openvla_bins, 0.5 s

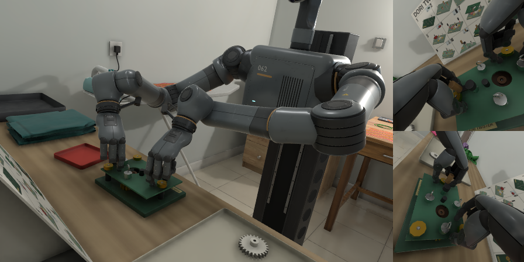R -224 88 785, -12 94 32, 35 34 -87, 16, tips 16 24 123, 25 69 125, 6 44 75, -13 40 67. L -93 123 731, -12 94 32, 48 -23 85, 16, tips 17 -24 123, 26 -69 125, 6 -44 75, -13 -40 67. Camera 426, 13 -94 -32

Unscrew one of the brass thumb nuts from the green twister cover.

128 128 128 128 128 128 43 128 128 128 128 128 128 128 128 128 128 128 128 128 128 128 128 128 128 0 129 112 124 126 143 124 128 128 126 128 128 126
